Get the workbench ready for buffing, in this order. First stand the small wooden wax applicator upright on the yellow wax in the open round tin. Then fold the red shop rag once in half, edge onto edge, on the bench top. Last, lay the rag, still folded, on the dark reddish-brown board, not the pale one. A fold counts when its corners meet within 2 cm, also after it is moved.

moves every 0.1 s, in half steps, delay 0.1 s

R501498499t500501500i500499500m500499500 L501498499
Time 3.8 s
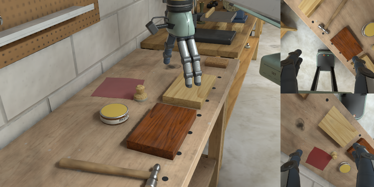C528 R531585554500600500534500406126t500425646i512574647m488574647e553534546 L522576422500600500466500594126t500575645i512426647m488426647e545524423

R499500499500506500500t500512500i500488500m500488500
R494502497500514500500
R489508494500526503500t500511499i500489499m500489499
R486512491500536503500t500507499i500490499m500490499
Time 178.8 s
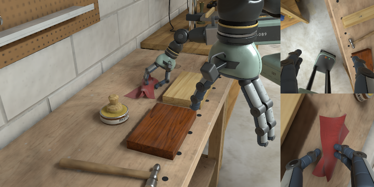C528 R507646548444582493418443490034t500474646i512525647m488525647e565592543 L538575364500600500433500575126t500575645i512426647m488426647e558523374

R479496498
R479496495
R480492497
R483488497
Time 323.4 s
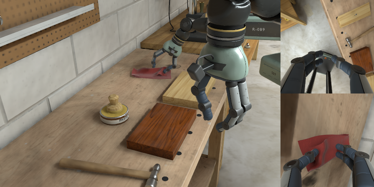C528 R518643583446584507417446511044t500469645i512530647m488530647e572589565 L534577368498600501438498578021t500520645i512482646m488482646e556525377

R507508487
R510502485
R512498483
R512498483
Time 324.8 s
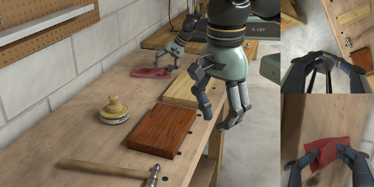C528 R519640580446584507417446511044t500469645i512530647m488530647e573587562 L534577368498600501438498578021t500520645i512482646m488482646e556525377

R437486527
R437498529
R453512523
R474524513
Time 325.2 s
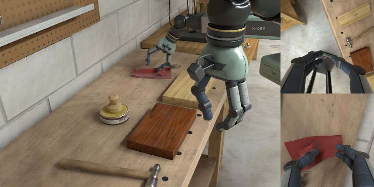C528 R509640584447584507417446511044t500469645i512530647m488530647e563586567 L533577368498600501438498578021t500520645i512482646m488482646e556525377

R494530503
R506528500
R513516496
R520508495
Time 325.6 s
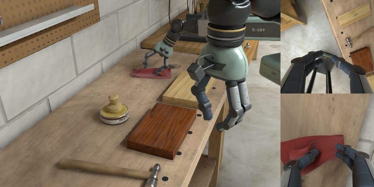C528 R508645585446584507417446511044t500469645i512530647m488530647e562591567 L533577368498600501438498578021t500520645i512482646m488482646e556525377

R523500492
R526498492
R524498491
R523498492
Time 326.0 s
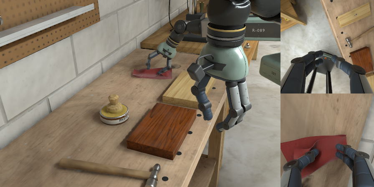C528 R512645584446584507417446511044t500469645i512530647m488530647e566591566 L534577368498600501438498578021t500520645i512482646m488482646e556525377

R514498495
hold
hold
hold
R501478499
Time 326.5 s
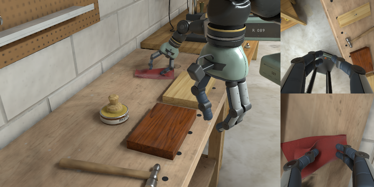C528 R514645583446584507417446511044t500469645i512530647m488530647e568591565 L533577368498600501438498578021t500520645i512482646m488482646e556525377

R501458499
R503450494500512500500
R504456493500524500500
R506470489500538500500
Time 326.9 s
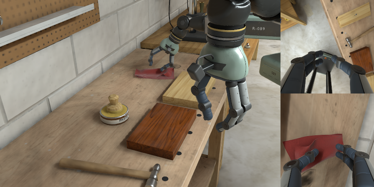C528 R515638582447584510417446516044t500469645i512530647m488530647e568585563 L534577368498600501438498578021t500520645i512482646m488482646e556525377

R507480487500544500500
R509486486500548500500
R509490486499548499500
R507492487499548499500
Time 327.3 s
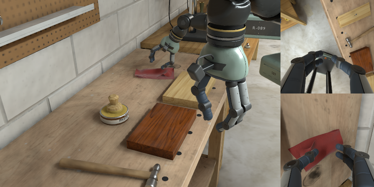C528 R516635581452584524425446538044t500469645i512530647m488530647e568583555 L534577368498600501438498578021t500520645i512482646m488482646e556525377

R507496487499548499500
R507496487500548500500
R507496487500548500500
R506494486500546500500
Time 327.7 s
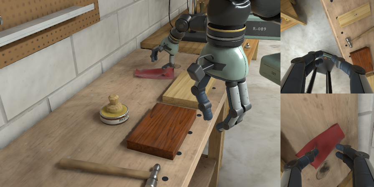C528 R518635579461585536438447558044t500469645i512530647m488530647e565582548 L534577368498600501438498578021t500520645i512482646m488482646e556525377

R507496487499548499500
R507496487499548499500
R506496489499548499500
R506494489500548500500
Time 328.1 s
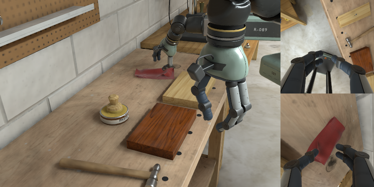C528 R519635577473585545457448574044t500469645i512530647m488530647e559582542 L533577368498600501438498578021t500520645i512482646m488482646e556525377

R506494489500548500500
R507496487500548500500
R506500489499546499500
R506504489499546499500
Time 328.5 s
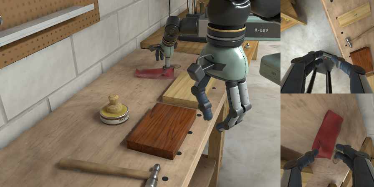C528 R520634575487585550480448583044t500469645i512530647m488530647e553581538 L533577368498600501438498578021t500520645i512482646m488482646e556525377

R503510492499546499500
R503518494499540499500
R501522499499530499500
R501518499500518500500
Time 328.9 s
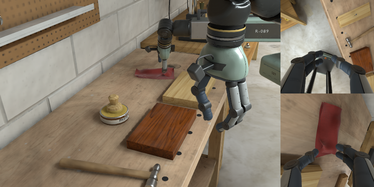C528 R521637574500586551500449586044t500469645i512530647m488530647e546584537 L533577368498600501438498578021t500520645i512482646m488482646e556525377

hold
hold
hold
R501508513
R502518528
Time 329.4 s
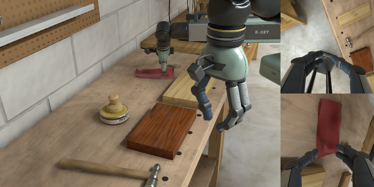C528 R521638574502586551503448586044t500469645i512530647m488530647e545585537 L533577368498600501438498578021t500520645i512482646m488482646e556525377

R502526537
R502526534
R502526523
R504522516
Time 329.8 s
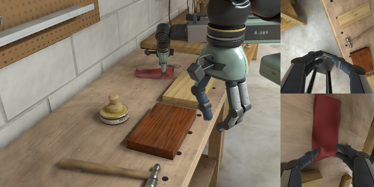C528 R522643580502586551503449586044t500469645i512530647m488530647e545589542 L533577368498600501438498578021t500520645i512482646m488482646e556525377

R502514514
R504504516
R504496516
R504490513
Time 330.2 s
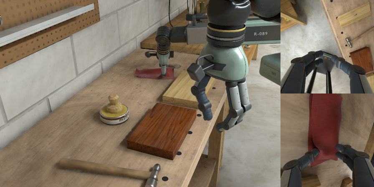C528 R522645583502586551503449586044t500469645i512530647m488530647e545590544 L533577368498600501438498578021t500520645i512482646m488482646e556525377

R503484511
R504482510
R504480510
R503480509
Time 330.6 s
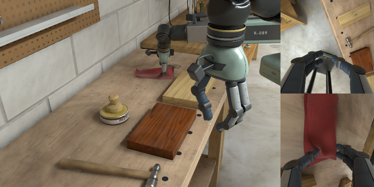C528 R523643585502586551503449586044t500469645i512530647m488530647e545588546 L533577368498600501438498578021t500520645i512482646m488482646e556525377

hold
hold
hold
hold
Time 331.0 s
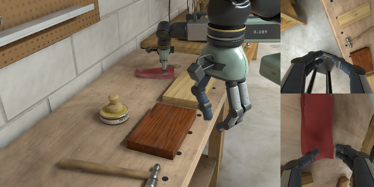C528 R523641586502586551503449586044t500469645i512530647m488530647e545587547 L533577368498600501438498578021t500520645i512482646m488482646e556525377

R501480499500492497500
R500464500499484499500
R500454503499472499500
R498458504499464499500
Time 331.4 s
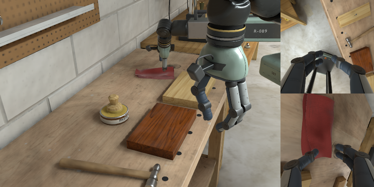C528 R522637586498586551496449586044t500469645i512530647m488530647e547583547 L533577368498600501438498578021t500520645i512482646m488482646e556525377

R497468506499458499500
R494476508499456499500
R493484510497456497500
R493490510497456497500
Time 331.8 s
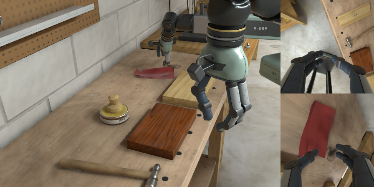C528 R521632587487587548473450583044t500469645i512530647m488530647e553579549 L534577368498600501438498578021t500520645i512482646m488482646e556525377

R491492508497456497500
R491492511499456499500
R491492511499456499500
R491494511497456500500
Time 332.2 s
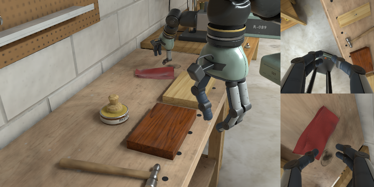C528 R519631589476588542452452573044t500469645i512530647m488530647e557578553 L533577368498600501438498578021t500520645i512482646m488482646e556525377

R491494511496454498500
R493496510497454497500
R491494511499456499500
R491496511499456499500
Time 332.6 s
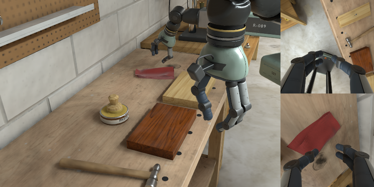C528 R518631590467589533433454558044t500469645i512530647m488530647e560577559 L534577368498600501438498578021t500520645i512482646m488482646e556525377

R490494510497456497500
R490494510497456497500
R490494510497456497500
R491494511497456500500
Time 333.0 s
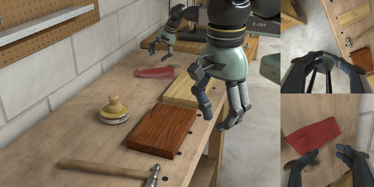C528 R516630592461590522419456539044t500469645i512530647m488530647e561576566 L533577368498600501438498578021t500520645i512482646m488482646e556525377

R491494511497454500500
R491494511499454499500
R490494510497456497500
R490496510497458497500
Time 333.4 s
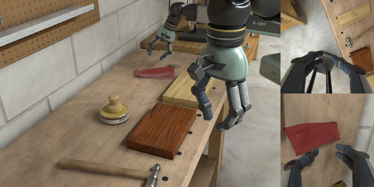C528 R514630594458590509411457516044t500469645i512530647m488530647e560575574 L534577368498600501438498578021t500520645i512482646m488482646e556525377

R491496508497464497500
R493496507499472499500
hold
hold
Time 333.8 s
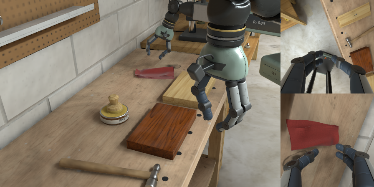C528 R513629595458591500409458501044t500469645i512530647m488530647e558575580 L533577368498600501438498578021t500520645i512482646m488482646e556525377

R501498499500498500500
hold
hold
R503500497503492497500t500494500i500506500m500506500
R506500497504484496500t500482500i500518500m500518500
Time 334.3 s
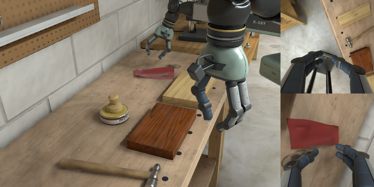C528 R513629595458591500409458500044t500469645i512530647m488530647e558575580 L533577368498600501438498578021t500520645i512482646m488482646e556525377

R509502495506474492500t500479500i500521500m500522500
R512504492509466489500i500517500
R513504490510460488500
R513504490512458486500
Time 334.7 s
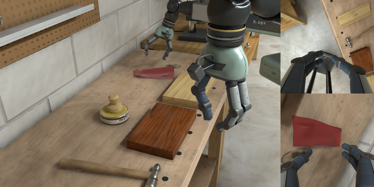C528 R514630594463593497409463483084t500449645i512550647m488550647e557574581 L534577368498600501438498578021t500520645i512482646m488482646e556525377

R513504490512456486500
R513506490512456486500
R513506490510456488500
R513506490510458488500
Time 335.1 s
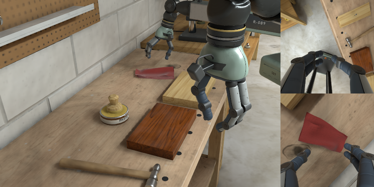C528 R517631592472596495414472457087t500447645i512552647m488552647e554574581 L533577368498600501438498578021t500520645i512482646m488482646e556525377

R513504490512458486500
R514504489512458486500
R514504489512458486500
R514506489510458488500
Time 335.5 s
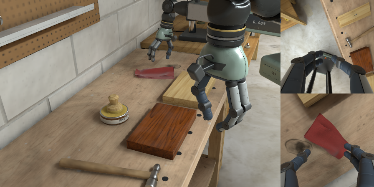C528 R519633591481598496426482435087t500447645i512552647m488552647e552574579 L533577368498600501438498578021t500520645i512482646m488482646e556525377

R513506490510458488500
R513506490512458486500
R513506490513458488500
R513506488512456486500
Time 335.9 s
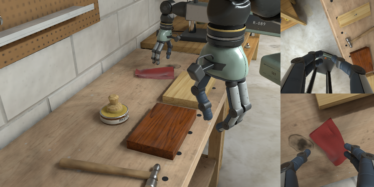C528 R522634589489599498444493417087t500447645i512552647m488552647e549574576 L533577368498600501438498578021t500520645i512482646m488482646e556525377

R514506489510456488500
R514506489512458486500
R514510489510458488500
R512516489510460488500
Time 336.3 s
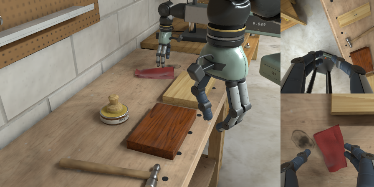C528 R524636587497600503467502405087t500447645i512552647m488552647e548576572 L533577368498600501438498578021t500520645i512482646m488482646e556525377

R510526493510468490500
R506532494507478493500
R503526497504488496500
hold
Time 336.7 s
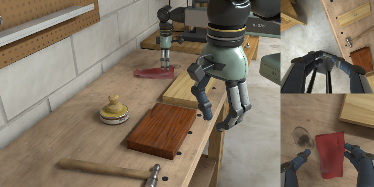C528 R526640586501600508486508401087t500447645i512552647m488552647e547580569 L533577368498600501438498578021t500520645i512482646m488482646e556525377

R500502500500498500500
hold
hold
R501510499
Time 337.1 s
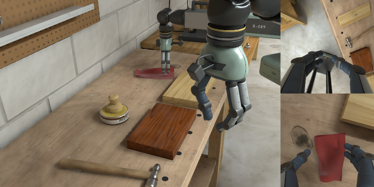C528 R526641586501600509487509401087t500447645i512552647m488552647e547580569 L533577368498600501438498578021t500520645i512482646m488482646e556525377

R501522499
R503532497
R504530499
R504520499
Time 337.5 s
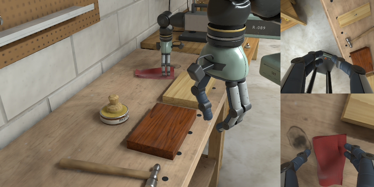C528 R526646586501600508487509401087t500447645i512552647m488552647e547584569 L533577368498600501438498578021t500520645i512482646m488482646e556525377

hold
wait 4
R500500500
hold
R500502500
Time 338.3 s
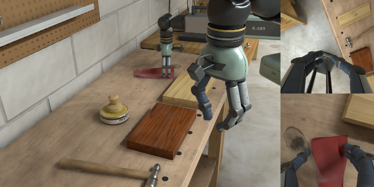C528 R527648586501600509487509401087t500447645i512552647m488552647e548586569 L533577368498600501438498578021t500520645i512482646m488482646e556525377

hold
hold
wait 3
R500500500
hold
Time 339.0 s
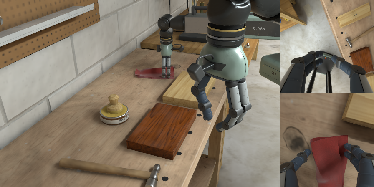C528 R526648586501600509487509401087t500447645i512552647m488552647e548586569 L533577368498600501438498578021t500520645i512482646m488482646e556525377

R501502499
hold
hold
R500500500
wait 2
R500500497t500513500i500489500m500488500
R500500494
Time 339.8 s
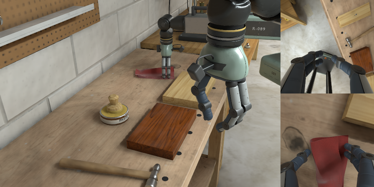C528 R526648586501600508487508401087t500447645i512552647m488552647e548586569 L534577368498600501438498578021t500520645i512482646m488482646e556525377

R499500493i500489500m500488500
R499498493t500498500i500500499m500501500
R499500493t500502500i500498500m500498500
R500500492t500507499i500495499m500495499
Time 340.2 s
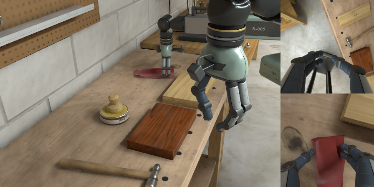C528 R526649585501600508487508401068t500457646i512542646m488542647e548586568 L534577368498600501438498578021t500520645i512482646m488482646e556525377

R500500492t500513498i500490499m500490499
R500500492t500512498i500490499m500490499
R499500493t500509499i500491500m500491500
R499500493t500504500
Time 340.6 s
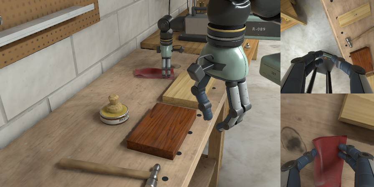C528 R526649584501600508487509401047t500469644i512534646m488533646e548587567 L533577368498600501438498578021t500520645i512482646m488482646e556525377

R500502494
Rt500501501i500497500m500498500
Rt500500501
R500502500i500499501
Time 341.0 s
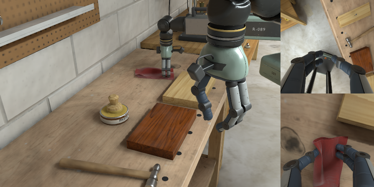C528 R526649583501600509487509401041t500471644i512529646m488529646e547587566 L534577368498600501438498578021t500520645i512482646m488482646e556525377

R500502500
Rm500500501
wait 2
R500500500t500498501i500502501m500502501
R500496500t500490501i500510501m500510501
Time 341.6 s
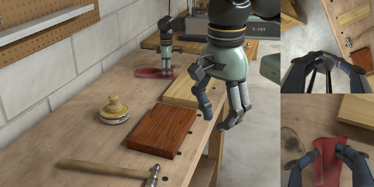C528 R526649583501600508487508401041t500470645i512529646m488529646e547587566 L534577368498600501438498578021t500520645i512482646m488482646e556525377

R501496501t500481501i500519501m500519501
R501496501t500479500i500522500m500522500
R501496501i500520499m500520499
R500498503t500492499i500516498m500516498
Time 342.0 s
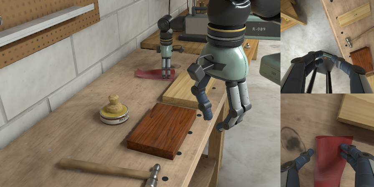C528 R526648583501600508487508401080t500450646i512548647m488548647e548586567 L534577368498600501438498578021t500520645i512482646m488482646e556525377

R501498504i500511498m500511498
R501498504i500507499m500507499
R501496504i500502500m500499500
R501496504i500496501m500495501
